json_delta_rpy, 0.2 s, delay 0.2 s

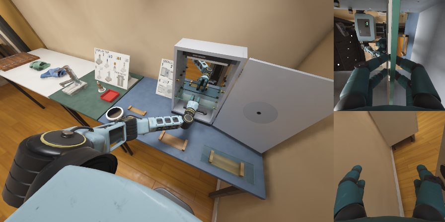R -76 -239 616, -89 -22 -40, -1 89 -46, 112, tips 19 -66 131, 19 66 131, -19 66 131, -19 -66 131. L 689 143 974, 99 10 -7, -7 -2 -100, 0, tips 19 8 128, 19 -8 131, -19 -9 131, -19 7 129. Base. Camera 119 39 1478, 56 33 -76, 50 -87 0

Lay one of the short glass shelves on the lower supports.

{"left": {"grip": 0.08, "thumb": {"thumb_x": 0.0, "thumb_y": 1.4, "thumb_z": 0.2}, "index": {"index_x": 0.0, "index_y": -1.5, "index_z": -0.1}, "middle": {"middle_x": 0.0, "middle_y": -1.4, "middle_z": 0.0}, "ring": {"ring_x": 0.0, "ring_y": 1.6, "ring_z": 0.1}}}
